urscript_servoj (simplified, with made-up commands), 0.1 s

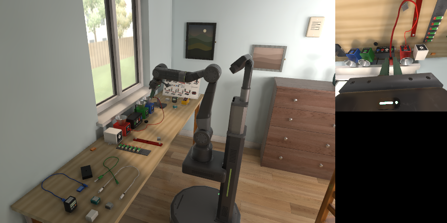R joints -1 3 83 -5 72 2, 479 -76 317, 37 -7 -93, 2 100 -7, 10. Torso joints 335. Base. Camera -185 1348 870, 32 -86 -40, -93 -36 1
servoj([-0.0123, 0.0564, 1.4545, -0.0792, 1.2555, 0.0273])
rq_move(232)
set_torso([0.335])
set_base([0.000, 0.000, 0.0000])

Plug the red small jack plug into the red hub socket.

servoj([0.0354, 0.0764, 1.5703, -0.0798, 1.1133, -0.0175])
rq_move(255)
set_base([0.000, 0.000, 0.0001])
